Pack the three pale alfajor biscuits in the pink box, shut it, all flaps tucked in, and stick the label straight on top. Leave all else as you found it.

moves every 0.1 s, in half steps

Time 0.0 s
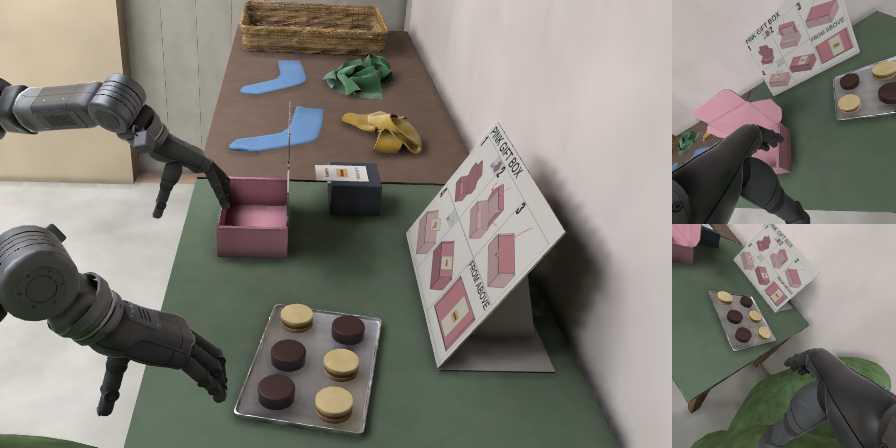C530 R456642398500600500591500540096t515488623i521606624m504606625r487607622l472604602e368605347 L444651521500600500409500459096t515512623i521394624m504394625r487393622l472396602e351619545

R499498502 L499498502
hold
Li501500500r500511501l500502501
Li502500500m501500500r500542494l502524507
Li502500500m502500500r502563467l506554496
Lr503550448l507561468
Ll505538455
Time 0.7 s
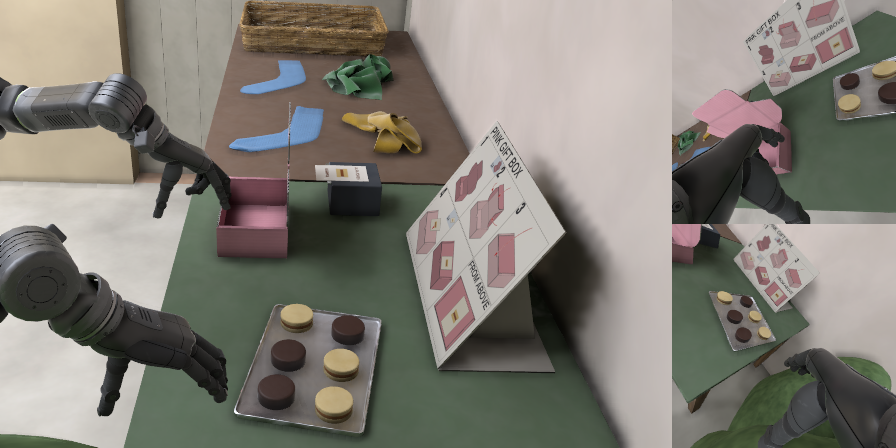C530 R456642398500600500591500540096t515488623i521606624m504606625r487607622l472604602e368605347 L444651521500600500409500459096t515512623i523395624m506394625r489457590l477451597e351619545

Ll501511465
Ll500500486
Lr500500498l501500496
Lr500499496l501499497
Ri501500500r500489501l500498501 Ll500499497
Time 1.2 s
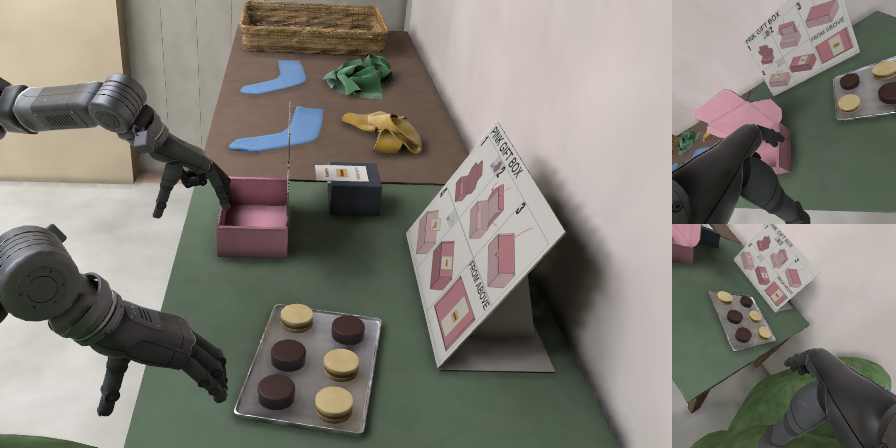C530 R456642398500600500591500540096t515488623i521606624m504606625r487607622l472604602e368605347 L444651521500600500409500459096t515512623i523394624m506394625r490460569l479462562e351619545

Ri502500500m501500500r500458494l502476507 Lr500500498
Ri502500500m502500500r502437467l506446496 Lr500500499
Rm502500500r503450448l507439468
Rl505462455
Rl501489465
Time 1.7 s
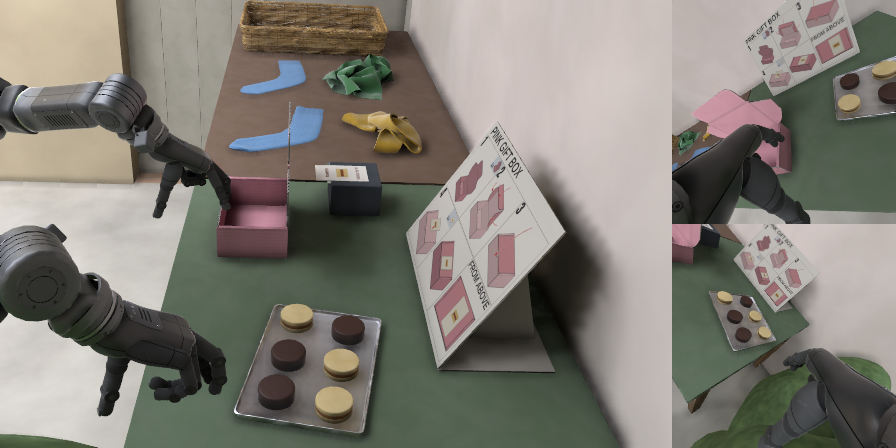C530 R456642398500600500591500540096t515488623i523606624m506606625r490540580l478541586e368605347 L444651521500600500409500459096t515512623i523394624m506394625r490460566l479461560e351619545

Rl500500486
Rr500501495l501500495 Li500502501
Rl501501497 L486496520501508496500t500494501i500509501m500506500
Rr500500498l501500498 L467496551501518490500t500489501i500514501m500512500
R496496502r500500499l500501499 L448494584500530484500t500489501i501512500m500512500
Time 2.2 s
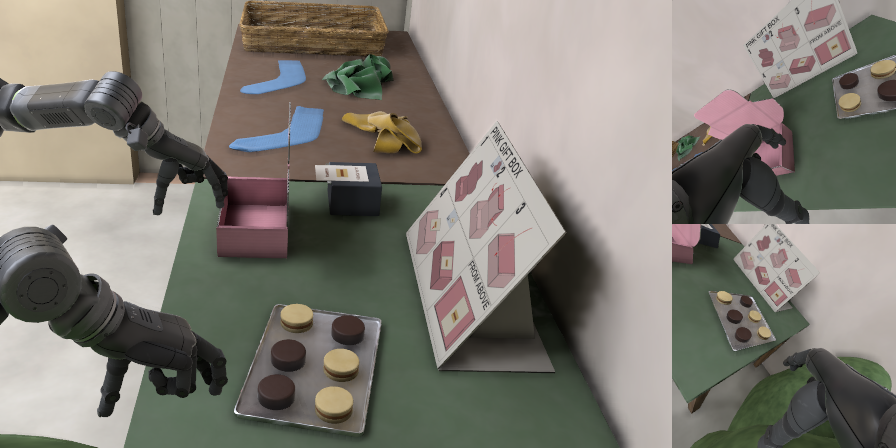C530 R456642398500600500591500540096t515488623i523606624m506606625r490540567l479538561e368605347 L442651523502600501407502463094t515509624i523401626m506397625r490460566l479461560e347620550

L433492608500538479500t500488500i501510500m500512500
L427490621499544476500t500488500i500511500m500512500
L427492621501546477500t500487500i500504500m500512500e369462612
L428492620501546477500t500494500i500504500m500505500e374440603
L431492612501544477500t500496500i500503500m500504500e386428589
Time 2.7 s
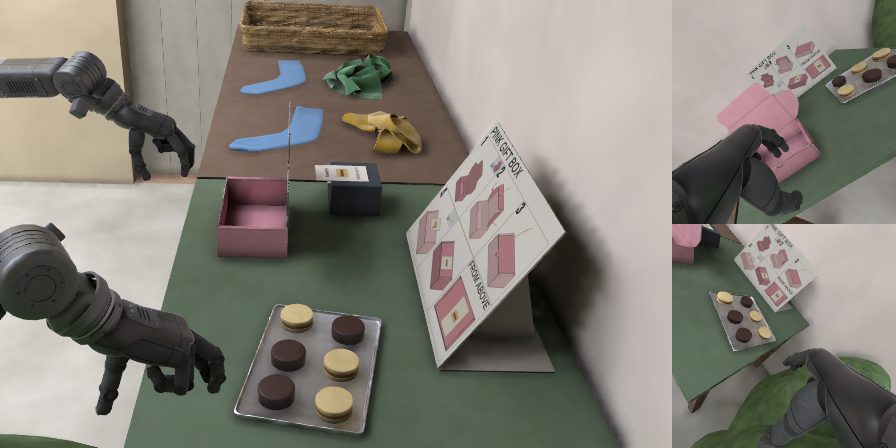C530 R456642398500600500591500540096t515488623i523606624m506606625r490540566l479539560e368605347 L424649553521598497402521501056t515489624i524416626m506418625r490460566l479461560e315614577

L440492602500538479500t500495500i500504500m500503500r500500499
L448496590500532482500t499500500i500501500m500502500
L463494568499522486500t500495500i500503500m500503500
L482496537t500501500i500500499m501500500
Li500500499
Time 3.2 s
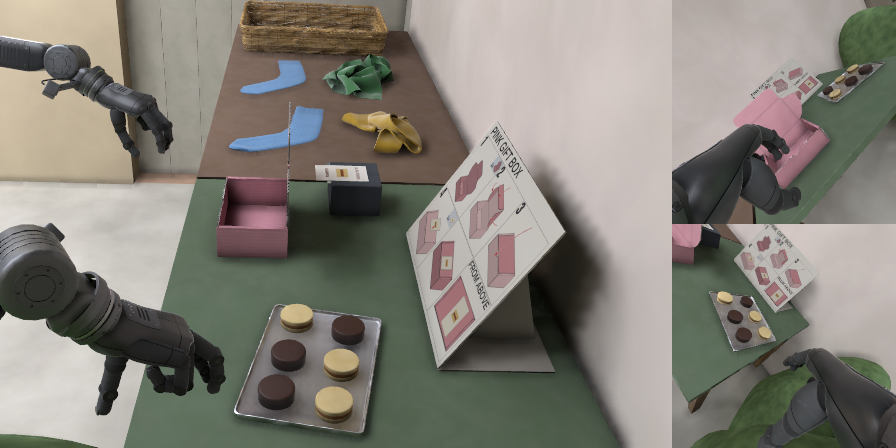C530 R455642398500600500591500540096t515488623i523606624m506606625r490540566l479539560e368605347 L414648572533594491409534524048t515485624i524421625m506421625r490460566l479461560e300601588

Li500499500r500500501
Lm500499500
hold
B502505497
B505514493
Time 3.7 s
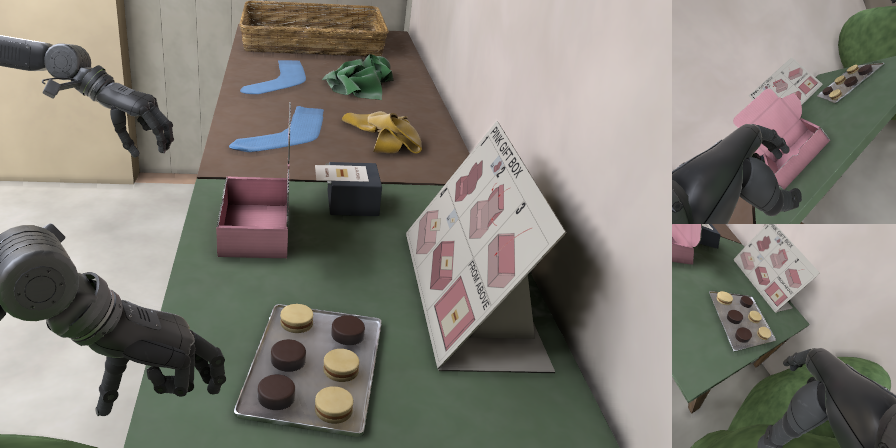C530 R456642398500600500591500540096t515488623i523606624m506606625r490540566l479539560e368605348 L414648572533594491409534524051t515487624i524420625m507420625r490460566l479461560e300601589

B510524487
L498504512 B514534482
B518543476
B521550472
B524556470
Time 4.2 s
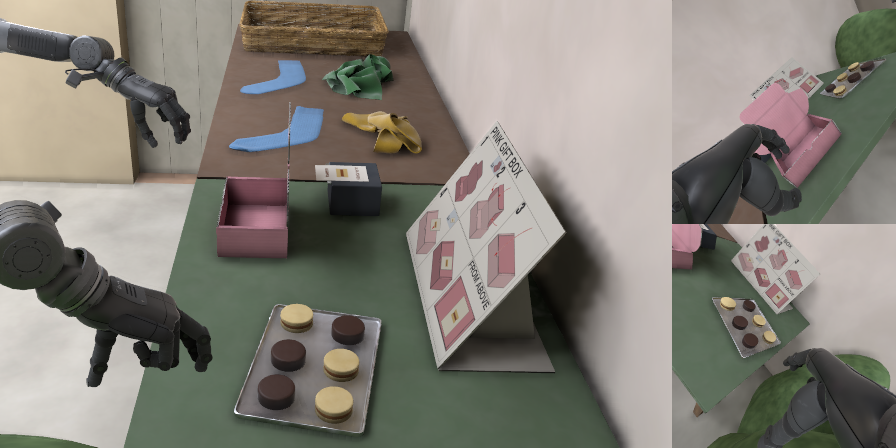C530 R450642409500600500594500533096t515488623i523606624m506606625r490540566l479539560e359605365 L422647586532594489411534531051t515487624i524420625m507420625r490460566l479461560e309601611

B525558469
B526561466
B525560467
B525559468
B524555470
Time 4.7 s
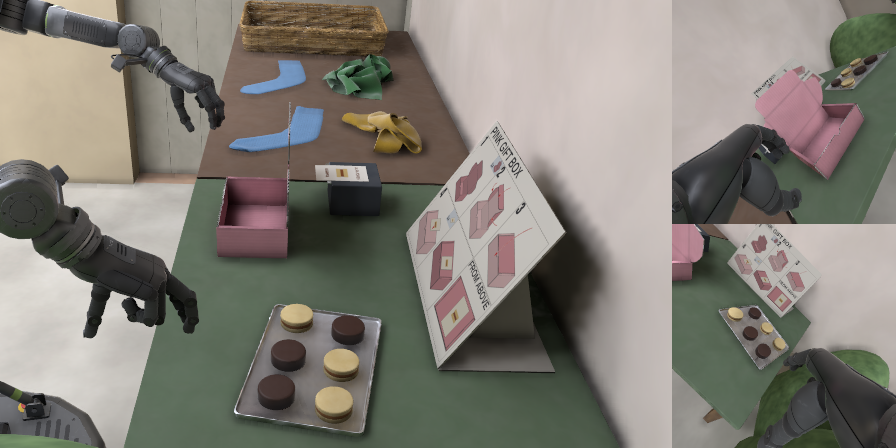C530 R443642429500600500598500521096t515488623i523606624m506606625r490540566l479539560e347605396 L437648608531594484416534542051t515487624i524420625m507420625r490460566l479461560e328601646

B521550472
B517542477
B514534482
B510524487
B506514492
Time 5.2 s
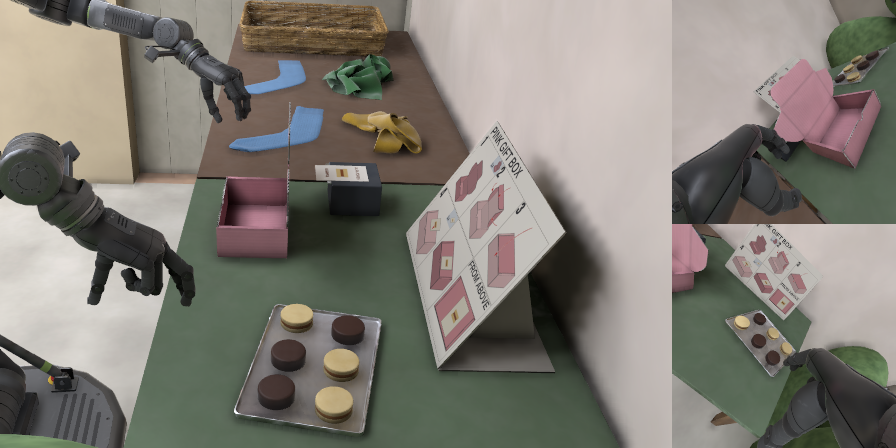C530 R440642443500600500599500513096t515488623i523606624m506606625r490540566l479539560e342605417 L448648622529594482419534548051t515487624i524420625m507420625r490460566l479461560e343601668

hold
hold
hold
hold
hold
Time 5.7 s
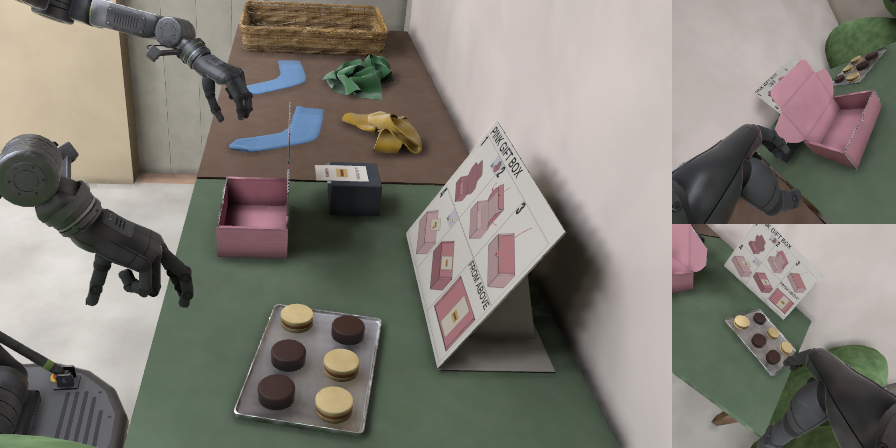C530 R440642442500600500599500513096t515488623i523606624m506606625r490540566l479539560e341605418 L449647621529594482420534549051t515487624i524420625m507420625r490460566l479461560e344601669

hold
hold
hold
hold
R519504521501496498500t500504501i500493501m500496500
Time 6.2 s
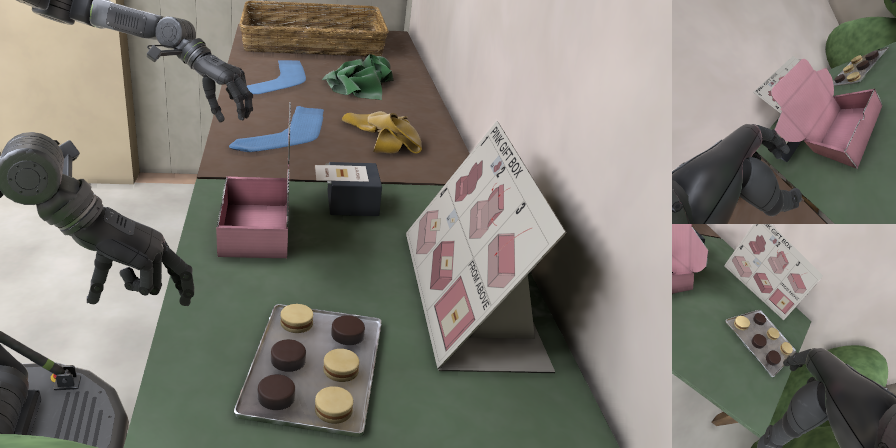C530 R440642443500600500599500513096t515488623i523606624m506606625r490540566l479539560e342605418 L449648622529594482420534549051t515487624i524420625m507420625r490460566l479461560e344601669

R539508546501492496500t500505501i500492501m500495500
R561512570500488494500m500495500
R572516585501486493500t500505500m500495500
R580516591502484491500t500505501i500498500m500499500
R579516593502484491500t500512502i500495501m500495500r500500498l500500498
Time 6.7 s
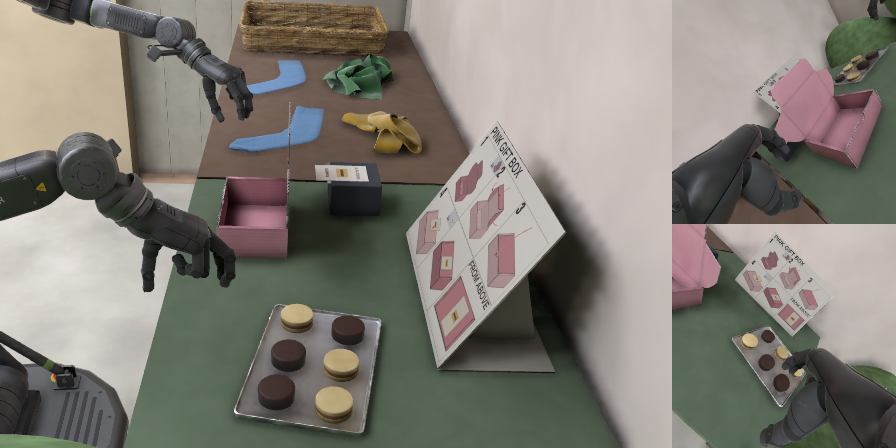C530 R455645459504600501597496523088t515496624i523597625m506599625r490540566l479539560e357611426 L449648622529594482420534549051t515487624i524420625m507420625r490460566l479461560e344601669

R577516591502484491500t500503500i501499500m500499500r500500499l500500499
R574516586502486491500t500498499i501502500m500498500r499500500
R563514574504488493500r500500501l500500501
R546510554502490494500
R524504531
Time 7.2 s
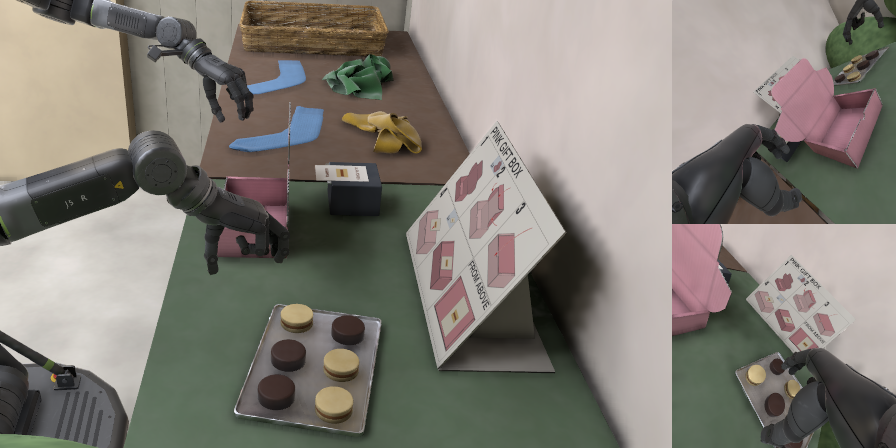C530 R471649478509600503594491533085t515497624i524597626m506597625r490540566l479539559e374618440 L449648622529594482420534549051t515487624i524420625m507420625r490460566l479461560e344601669

R508500512
hold
hold
hold
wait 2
R496496499
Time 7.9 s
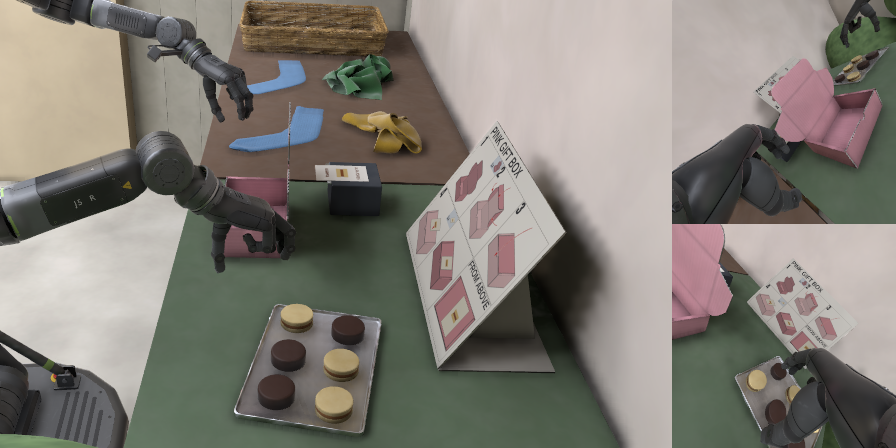C530 R473650481510599504593489535086t515497624i524597626m506597625r490540566l479539560e375618442 L449648622529594482420534549051t515487624i524420625m507420625r490460566l479461560e344601669

hold
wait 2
R498498499
hold
Re500508503
hold
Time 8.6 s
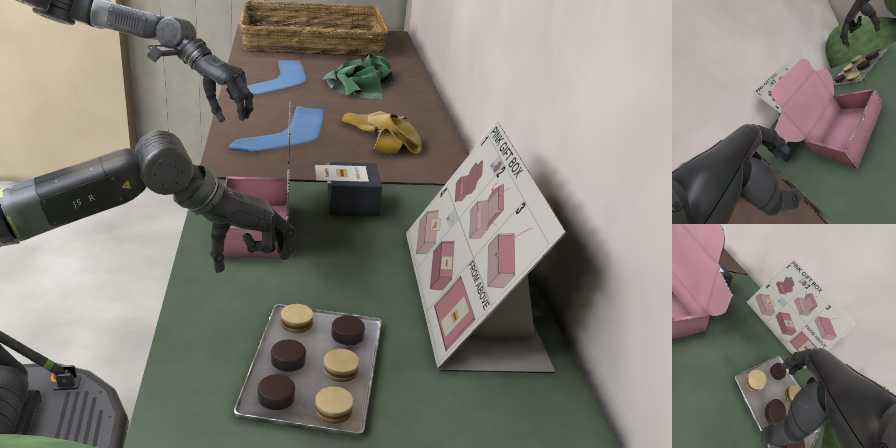C530 R473650481510599504593489535086t515497624i524597626m506597625r490540566l479539560e375619442 L449648622529594482420534549051t515487624i524420625m507420625r490460566l479461560e344601669

Re503512500 L497496500e499508504
R498494499e505512497 Le500510506
Re507518495 Le500516506
Re507518495 Le500516506
Re510520495 Le502518507
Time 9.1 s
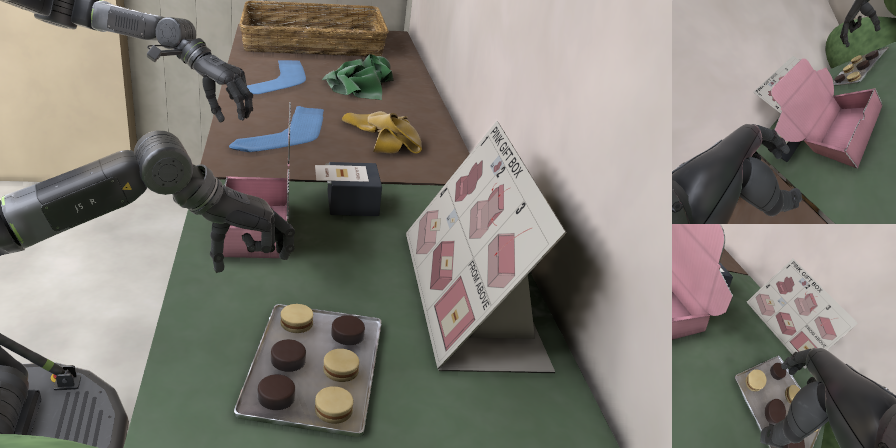C530 R473649481510599504593489535086t515497624i524597626m506597625r490540566l479539560e376622441 L449648622529594482420534549051t515487624i524420625m507420625r490460566l479461560e344604670

Re510522495 L498496499e502520507
Re511526493 L498496499e502522507
Re512526495 Le504522508
R498496499e515528494 Le502526510
Re515530494 Le504528508
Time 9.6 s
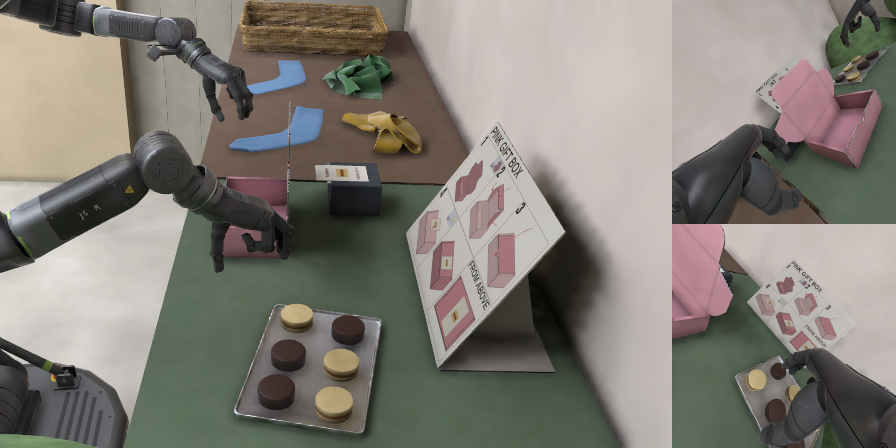C530 R473649481510599504593489535086t515497624i524597626m506597625r490540566l479539560e379629440 L449647622529594482420534549051t515487624i524420625m507420625r490460566l479461560e344610672

Re516530493 Le504528508
Re518530494 Le505528510
Re518530494 Le505530510
Re519530496 Le506530508
Re519530496 Le506528508
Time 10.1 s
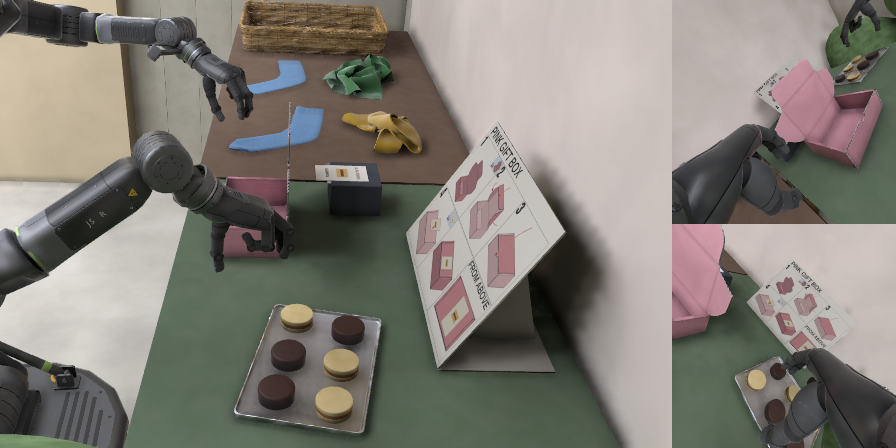C530 R473649481510599504593489535086t515497624i524597626m506597625r490540566l479539560e383637438 L449647622529594482420534549051t515487624i524420625m507420625r490460566l479461560e346618674

Re521530497 Le506530508
Re521530497 Le506530508
R499496502e522528495 Le509530508
Re524530497 Le509530508
Re524530497 Le509532508
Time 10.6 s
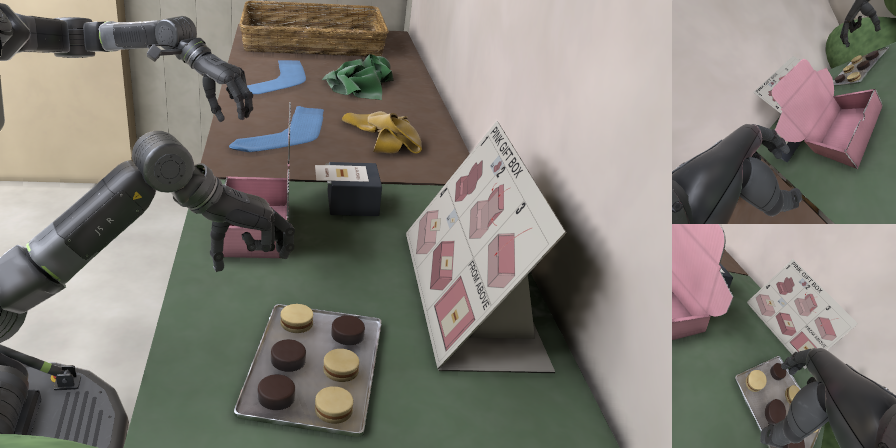C530 R473649481510599504593489535086t515497624i524597626m506597625r490540566l479539560e388644437 L449648622529594482420534549051t515487624i524420625m507420625r490460566l479461560e348625676

Re524530497 Le510532506
R498498499e525528498 Le512532507
Re525528498 Le512532507
Re527528499 L497498500e513532506
Re527528499 Le513534506
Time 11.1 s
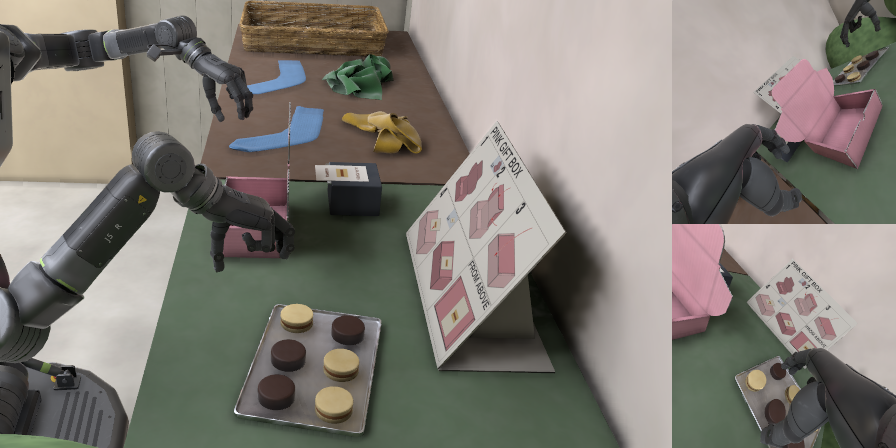C530 R473649481510599504593489535086t515497624i524597626m506597625r490540566l479539560e395652437 L449648622529594482420534549051t515487624i524420625m507420625r490460566l479461560e351633678

Re527526499 Le515532504
R498498499e523520498 L498498499e513526503
R498500499e518516500 Le510520503
Re514514502 Le509516502
Re512512502 Le507514501
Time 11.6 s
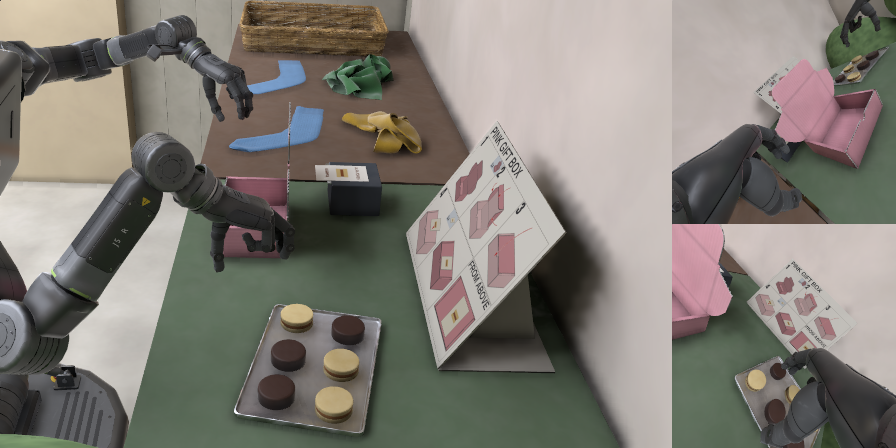C530 R473649481510599504593489535086t515497624i524597626m506597625r490540566l479539560e400657436 L449647622529594482420534549051t515487624i524420625m507420625r490460566l479461560e353639679

hold
R497502500e506506500 L498502499e504508501
hold
hold
R500498500
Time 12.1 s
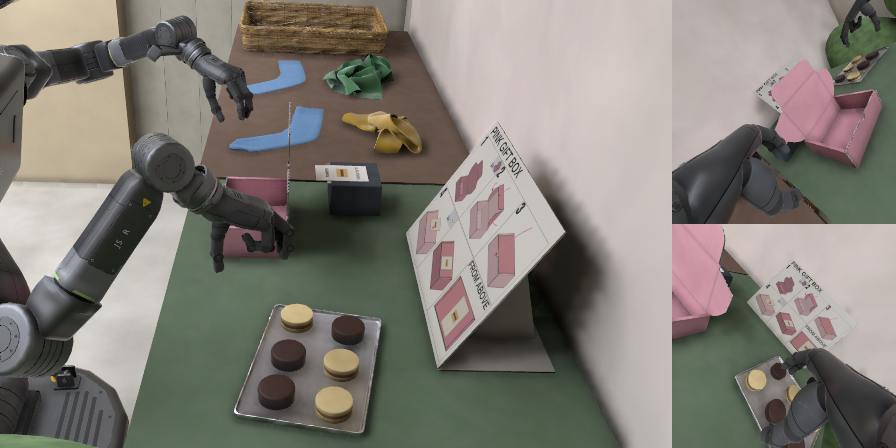C530 R473649481510599504593489535086t515497624i524597626m506597625r490540566l479539560e401658436 L449648622529594482420534549051t515487624i524420625m507420625r490460566l479461560e354641680

hold
hold
hold
R522518514497494503500
R548538527495488509500 L498498499
R567560535494486513500 L501498498
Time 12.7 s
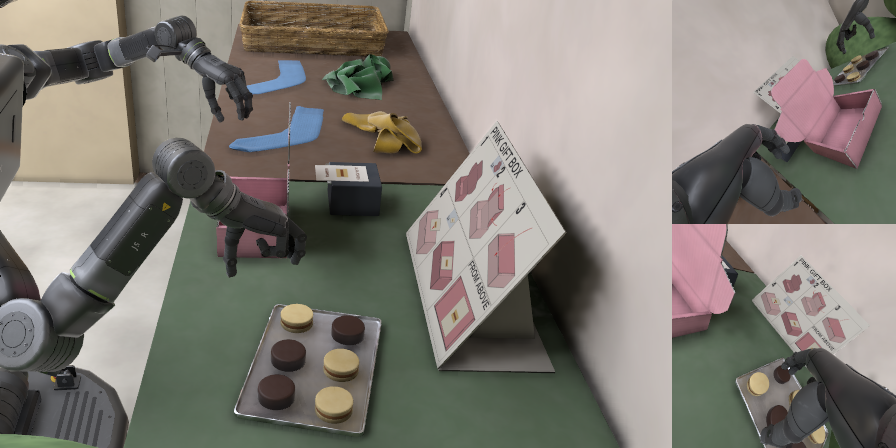C530 R479655484505600502591494540086t515497624i524597626m506597625r490540566l479539560e404658440 L449648622529594482420534549051t515487624i524420625m507420625r490460566l479461560e354641679

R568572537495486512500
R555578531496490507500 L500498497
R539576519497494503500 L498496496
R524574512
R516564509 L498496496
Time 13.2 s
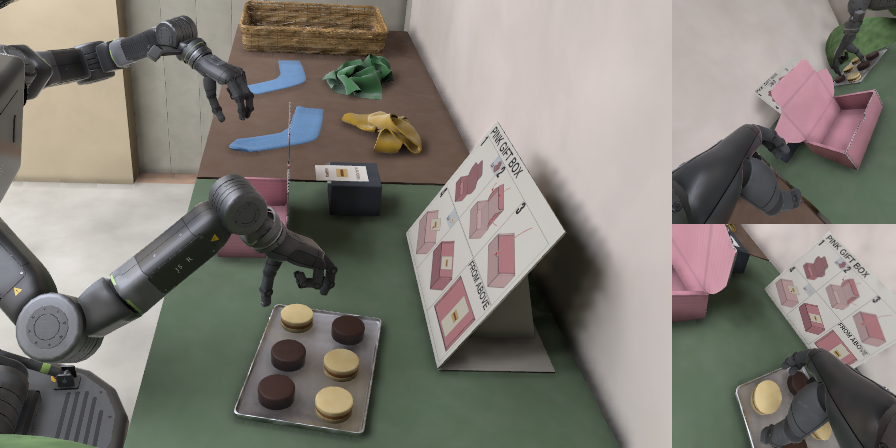C530 R491674490500600500589500546086t515497624i524597626m506597625r490540566l479539560e409662448 L449647621529594482420534549051t515487624i524420625m507420625r490460566l479461560e355641679

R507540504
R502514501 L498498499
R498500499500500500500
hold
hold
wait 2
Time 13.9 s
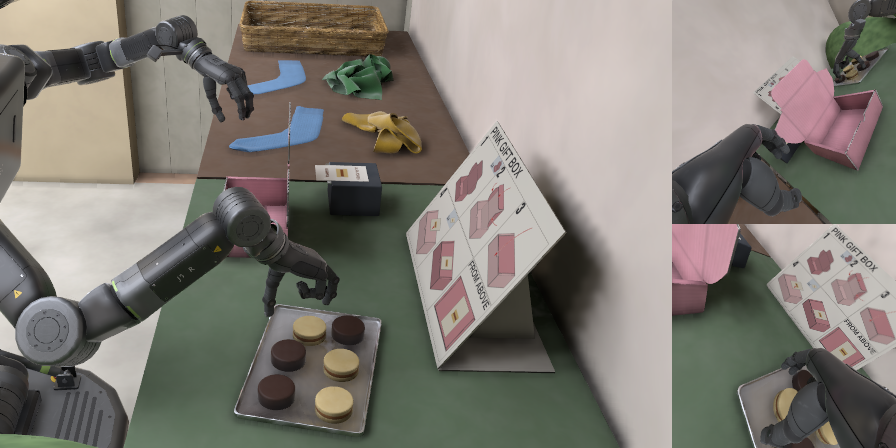C530 R492678491500600500589500546086t515497624i524597626m506597625r490540566l479539560e408664449 L449647621529594482420534549051t515487624i524420625m507420625r490460566l479461560e355641679

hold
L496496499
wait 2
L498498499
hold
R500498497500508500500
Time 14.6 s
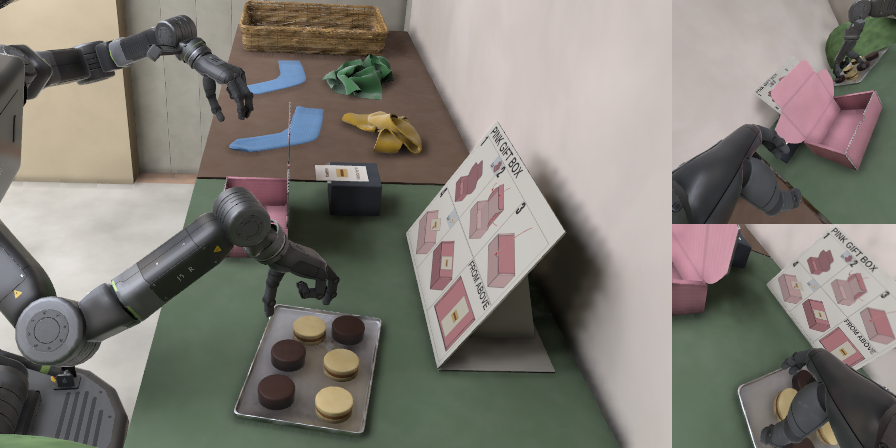C530 R492678491500600500589500546086t515497624i524597626m506597625r490540566l479539560e408664449 L449647621529594482420534549051t515487624i524420625m507420625r490460566l479461560e355641679

R502498494500522500500
R504498493500532500500
R505498491498536499500
R505498491498538499500
R506498490500538500500
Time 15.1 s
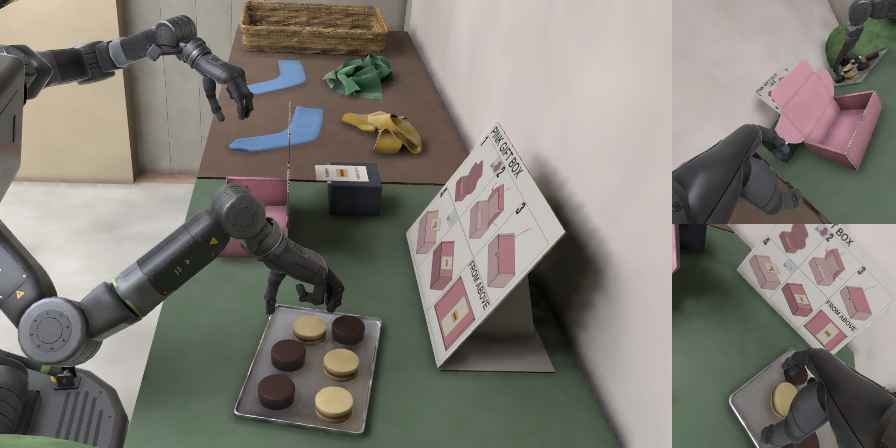C530 R493678489500600500598500518086t515497624i524597626m506597625r490540566l479539560e408665450 L449647621529594482420534549051t515487624i524420625m507420625r490460566l479461560e355641679

R503498490500536500500
R505498488500536500500
R505498491500536500500
R505498491500538500500
R505500491498538499500
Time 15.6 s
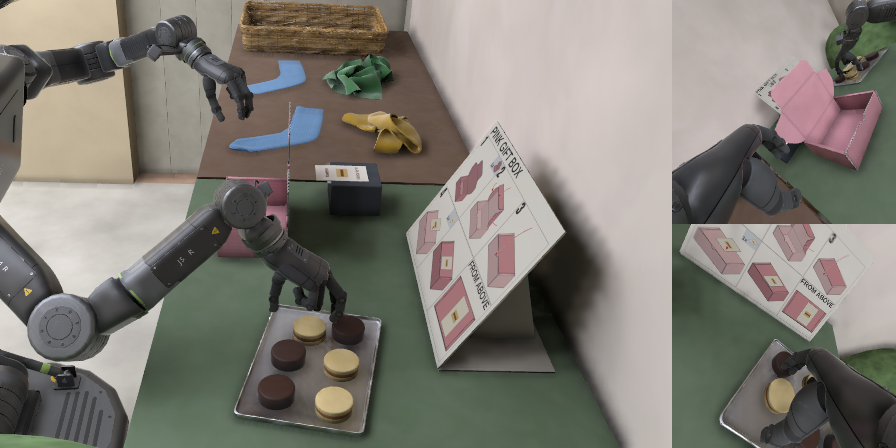C530 R495678486500600500599501486086t515497624i524597626m506597625r490540566l479539560e410666454 L449647621529594482420534549051t515487624i524420625m507420625r490460566l479461560e355641679

R505500488498538499500
R506498490500536500500
R506498490500536500500
R505498491500536500500
R503498490498536499500
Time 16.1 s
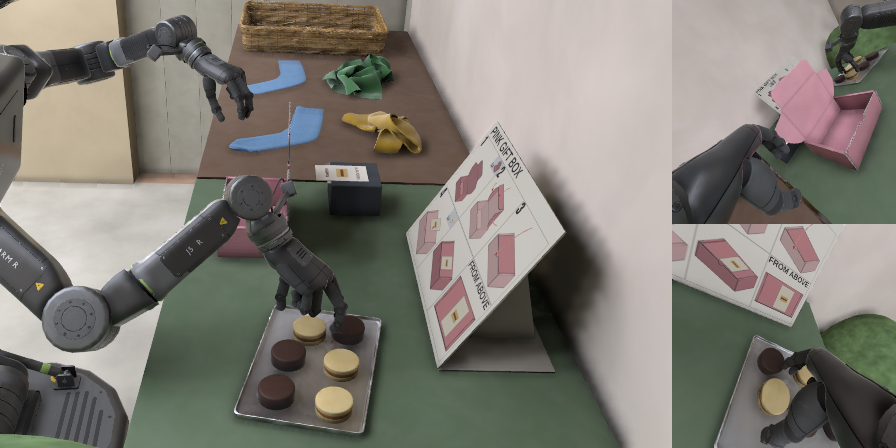C530 R496678484500600500591500458086t515497624i524597626m506597625r490540566l479539560e413666459 L449647621529594482420534549051t515487624i524420625m507420625r490460566l479461560e355641679

R502498491500528500500
R501498496500514500500
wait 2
L498498499
R498500499t500504500i500498500m500497500
R498512499t500510500i500492500m500492500
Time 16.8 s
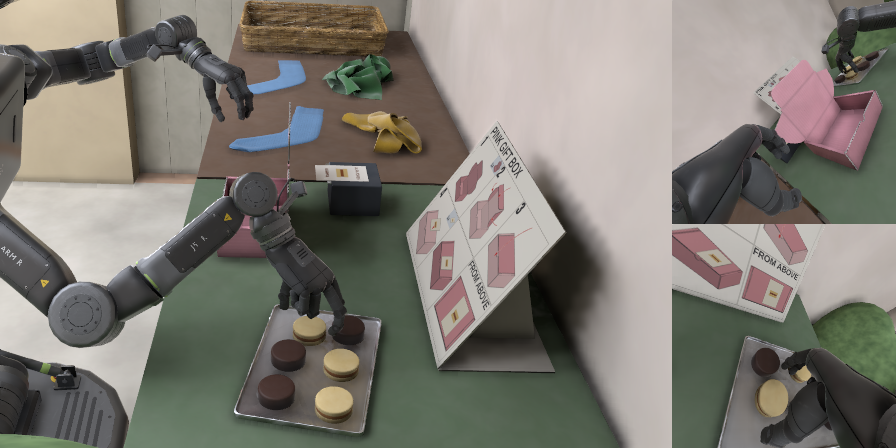C530 R497678483500600500585500447084t515497624i524597626m506596625r490540566l479539560e414666461 L449647621529594482420534549051t515487624i524420625m507420625r490460566l479461560e355641679

R498524499500502500500t500513500i500489500m500488500
R498528499t500513500i500489500m500488500
R498528499t500512500i500489500m500488500
R497528500t500510500i500488500m500489500
Rt500503500i500487500m500495500
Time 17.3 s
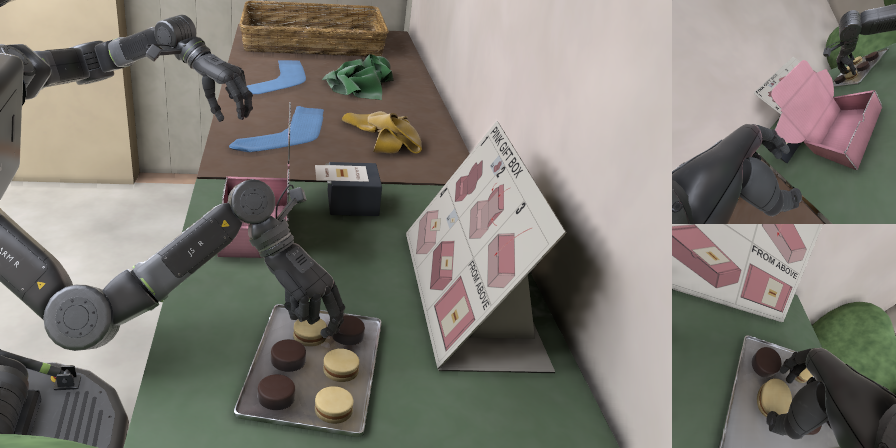C530 R498681483504600499584497446052t515516624i524588625m506578625r490540566l479539560e413667461 L449647621529594482420534549051t515487624i524420625m507420625r490460566l479461560e355641679

Rt500496500i500487500m500496500
Rt500501500i499498501m500499500
R493526502t500506499i499496500m500497499r500500498l500500498
Rr500500497l501500497
Rt500506499i500494500m500496499
